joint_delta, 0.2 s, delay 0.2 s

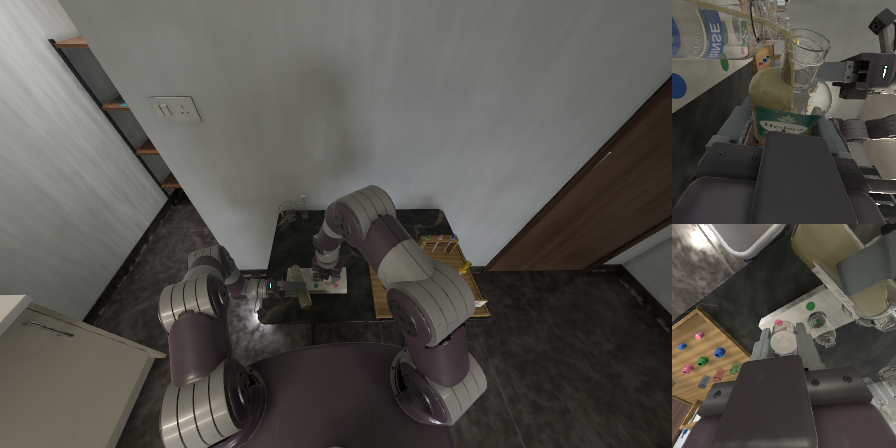R joints -26 32 34 90 0 23 -130, 408 -18 152, 1 0 -100, 40 91 1, 34. L joints 17 76 32 65 -113 -90 86, 386 76 123, -10 -99 -5, -19 -3 98, 79. Torso joints 764. Base. Head -6 49. Camera 20 -6 892, 66 -7 -75, -10 -100 0

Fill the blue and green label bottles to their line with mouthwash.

R500500500500500500500466 L500500499501500500510490 B500500500
